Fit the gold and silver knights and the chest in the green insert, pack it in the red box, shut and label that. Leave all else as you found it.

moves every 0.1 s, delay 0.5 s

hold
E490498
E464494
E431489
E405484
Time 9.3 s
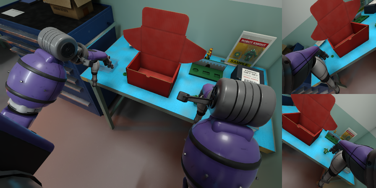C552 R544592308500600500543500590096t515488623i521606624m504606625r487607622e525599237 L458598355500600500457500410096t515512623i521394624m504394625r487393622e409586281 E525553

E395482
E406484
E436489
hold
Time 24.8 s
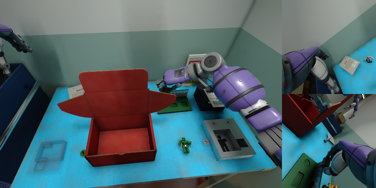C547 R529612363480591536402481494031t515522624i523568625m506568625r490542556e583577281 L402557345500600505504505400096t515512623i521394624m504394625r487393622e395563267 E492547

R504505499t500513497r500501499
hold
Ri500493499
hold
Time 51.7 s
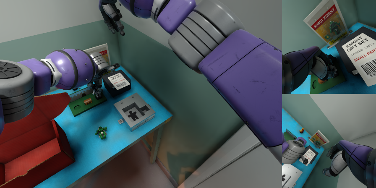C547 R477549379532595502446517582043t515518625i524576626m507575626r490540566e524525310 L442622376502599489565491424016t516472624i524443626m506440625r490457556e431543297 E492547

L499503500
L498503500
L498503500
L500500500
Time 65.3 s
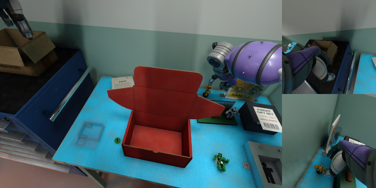C547 R589611372491594534597515482043t515518625i524576626m507575626r490540566e595541293 L408544362510599489563485424034t515478624i523429626m506429625r490460566e398505277 E492547

R499524511
R498522509
R497522508
R498520507500500499500
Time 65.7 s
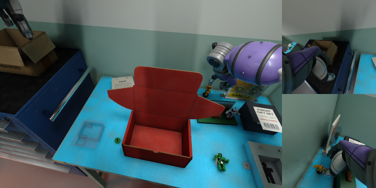C547 R589612373491594533597515483043t515518625i524576626m507575626r490540566e594542294 L408544362510599489563485424034t515478624i523429626m506429625r490460566e398505277 E492547

R498512504
R499503501
R500500500
Rt500503500i500495500m500497500
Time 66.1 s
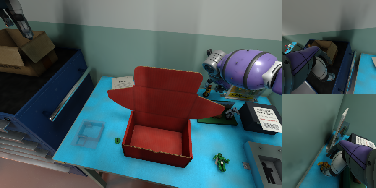C547 R588622377490594533598515487043t515518625i524576626m507575626r490540566e588548297 L408544362510599489563485424034t515478624i523429626m506429625r490460566e398505277 E492547

Rt500506500i500493500m500494500
Ri500493500
Rt500505500i500492500m500494500
Rt500505500i500493500m500494500
Rt500505500i500492500m500494500
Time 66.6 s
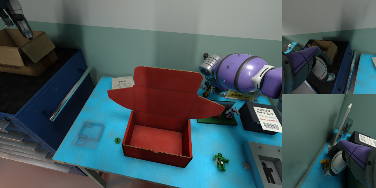C547 R588625378491594533598514487041t515518625i524575626m507575626r490540566e585549298 L408544362510599489563485424034t515478624i523429626m506429625r490460566e398505277 E492547

Rt500505499i500492499m500494499
Rt500506499i500492499m500494499
Rt500501500m500494500
Rt500502499i500498499m500499499
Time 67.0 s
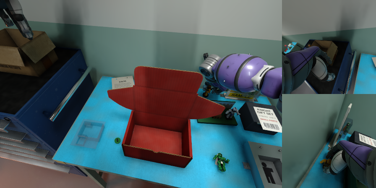C547 R588625378491594533598514487026t515525625i524565626m507567626r490540566e585549298 L408544362510599489563485424034t515478624i523429626m506429625r490460566e398505277 E492547

Rt501508498i499497499m499499499r500500499
Rt501514496i499496498m499498498r500500497
Rt501514497i499494498m499496498
Ri499492498m500494498r500500497
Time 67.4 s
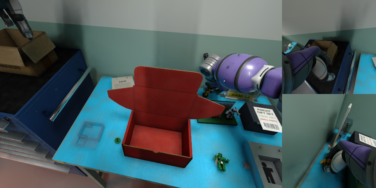C547 R588625378491594533598514487017t515527625i524558626m507561626r490540566e585549298 L408544362510599489563485424034t515478624i523429626m506429625r490460566e398505277 E492547

Rr500500497
Rt501511497i498492497
Rr500500497
R500499500
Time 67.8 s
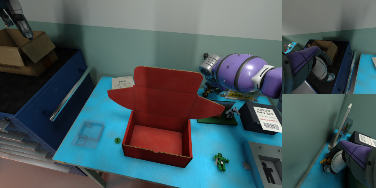C547 R588625378491594533598514487016t515530624i524559626m506562625r490540563e585549298 L408544362510599489563485424034t515478624i523429626m506429625r490460566e398505277 E492547

R500492500r500501497
R500484500e506488500
R500480500
R501481500r500501498
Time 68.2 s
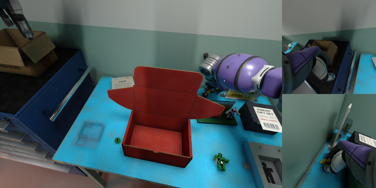C547 R588625378491594533598514487015t515529624i524558626m506561625r490540560e585549298 L408544362510599489563485424034t515478624i523429626m506429625r490460566e398505277 E492547

R500489500
R500496500
hold
hold
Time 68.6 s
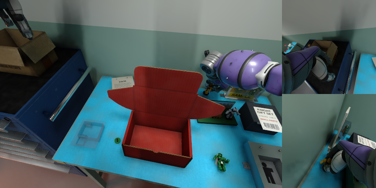C547 R588619378491594533598514487015t515529624i524558626m506561625r490541557e587546298 L408544362510599489563485424034t515478624i523429626m506429625r490460566e398505277 E492547

R493495495501492500500
R485490490501484500500
R482488488501481500500
R482489488502481500500
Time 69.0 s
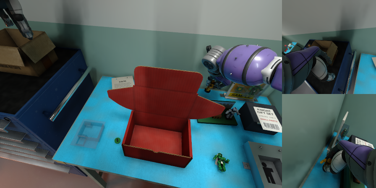C547 R588616378491594533598514487015t515529624i524558626m506561625r490542556e588544297 L408544362510599489563485424034t515478624i523429626m506429625r490460566e398505277 E492547

R482489488502481500500
R482489489501481500500
R481488489501481500500
R481488488502481500500e513491488
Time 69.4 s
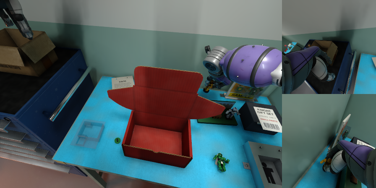C547 R583613375485594532599514506015t515529624i524558626m506561625r490542556e595542293 L408544362510599489563485424034t515478624i523429626m506429625r490460566e398505277 E492547

R482488489502481500500
R482488489502481500500
R482489489501482500500
R482489489501482500500
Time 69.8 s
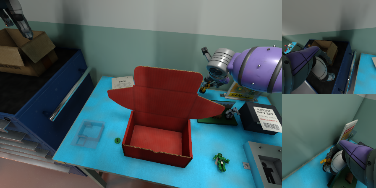C547 R574608370477593528593513534015t515529624i524558626m506561625r490542556e602539287 L408544362510599489563485424034t515478624i523429626m506429625r490460566e398505277 E492547

R482488489502481500500
R482488488502481500500
R483490488501481500500
R486492489501481500500
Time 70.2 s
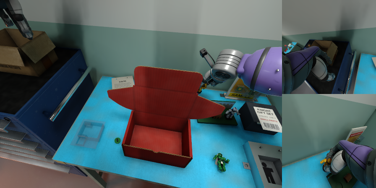C547 R566603365470592523580511559015t515529624i524558626m506561625r490542556e606536282 L408544362510599489563485424034t515478624i523429626m506429625r490460566e398505277 E492547

R491497488502481501500
R497503487503481501500
R508512487503483502500
R515519487502484502500
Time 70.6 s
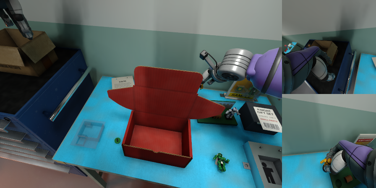C547 R558598359465592516560509579015t515529624i524558626m506561625r490542556e610535277 L408544362510599489563485424034t515478624i523429626m506429625r490460566e398505277 E492547

R520523487502485502500
R522524488502487502500
R522523489502487502500
R521524488502487502500
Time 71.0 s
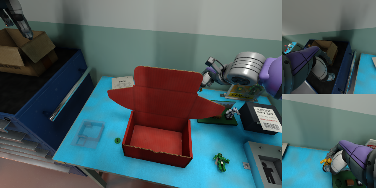C547 R556599354460591509536506593015t515529624i524558626m506561625r490542556e614534270 L408544362510599489563485424034t515478624i523429626m506429625r490460566e398505277 E492547

R519520490502489502500
R516517492502491502500
R513514494502492501500
R509509496
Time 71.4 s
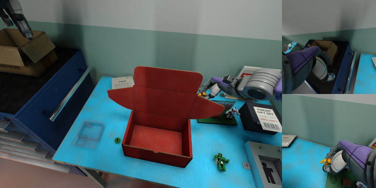C547 R565609348456590503515504599015t515529624i524558626m506561625r490542556e617535263 L408544362510599489563485424034t515478624i523429626m506429625r490460566e398505277 E492547

hold
hold
hold
R500502500
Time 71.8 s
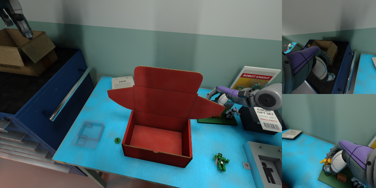C547 R572617344454589499501501600015t515529624i524558626m506561625r490542556e618536261 L408544362510599489563485424034t515478624i523429626m506429625r490460566e398505277 E492547

R500504501501499500500
R499505502
R499505502500499500500t502512497r500501500
R500505501
R500506501500499500500
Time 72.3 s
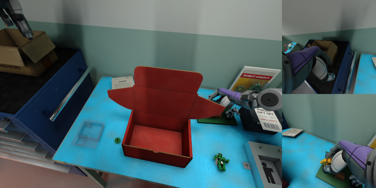C547 R573618344454589499500501600015t515529624i524558626m506561625r490542556e618536261 L408544362510599489563485424034t515478624i523429626m506429625r490460566e398505277 E492547

R500505501
R500504501
R500503500
R502502499
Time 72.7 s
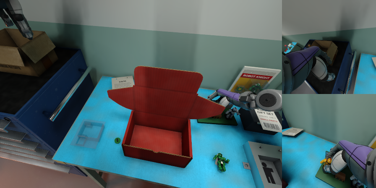C547 R573620344454589499498500600015t515529624i524558626m506561625r490543556e617537262 L408544362510599489563485424034t515478624i523429626m506429625r490460566e398505277 E492547

R503501498
R503500498
R501500498499500499500
R499500500497500496500e498493507
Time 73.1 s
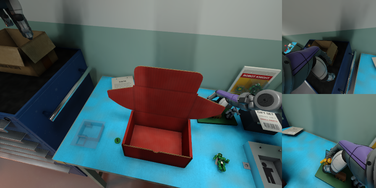C547 R573622345454589499498500600015t515529624i524558626m506561625r490543556e617538263 L408544362510599489563485424034t515478624i523429626m506429625r490460566e398505277 E492547

R497500502496499495500
R496500503495500494500
R497501502495500494500
R497500503495500494500
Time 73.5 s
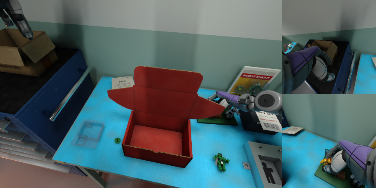C547 R574622344454589499498501600015t515529624i524558626m506561625r490543556e617538263 L408544362510599489563485424034t515478624i523429626m506429625r490460566e398505277 E492547

R498501503496500495500
R499502502498500497500
R500503500
R500504500
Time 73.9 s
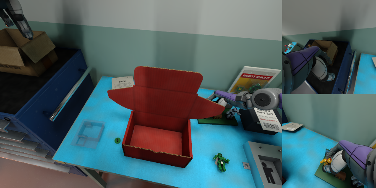C547 R573623344461592493498507600015t515529624i524558626m506561625r490543556e615536267 L408544362510599489563485424034t515478624i523429626m506429625r490460566e398506277 E492547

R500500500
hold
R500499500
hold
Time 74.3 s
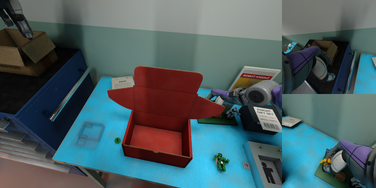C547 R572623345466594488498512599015t516529624i524558626m506561625r490543556e614536269 L408544362510599489563485424034t515478624i523429626m506429625r490460566e398505277 E492547

hold
hold
hold
R500499499498503498500
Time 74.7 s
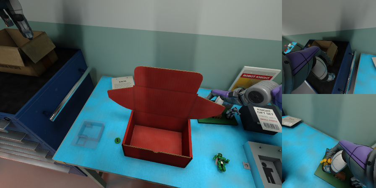C547 R572623345467594488498512599015t516529624i524558626m506561625r490543556e614536269 L408544362510599489563485424034t515478624i523429626m506429625r490460566e398505277 E492547

R500498499497506497500
R500499500
R500501501
R500502501
R500502500
R500500499
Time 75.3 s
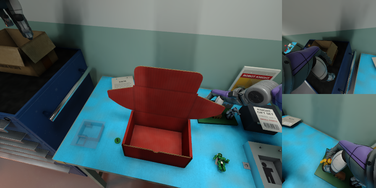C547 R572623345468594488502513599015t516529624i524558626m506561625r490543556e614535269 L408544362510599489563485424034t515478624i523429626m506429625r490460566e398505277 E492547

hold
hold
hold
hold
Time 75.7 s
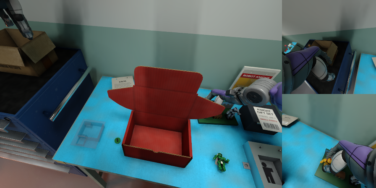C547 R572623345468594488504514599015t516529624i524558625m506560625r490543556e614535269 L408544362510599489563485424034t515478624i523429626m506429625r490460566e398505277 E492547

Rt500512497
R500501500t500507499i499496499m500497499
Rt500501500i500499500m500499500
Rt500499500i500501500m500501500
Rt500499500i500502500m500502500
Rt500499500m500503500
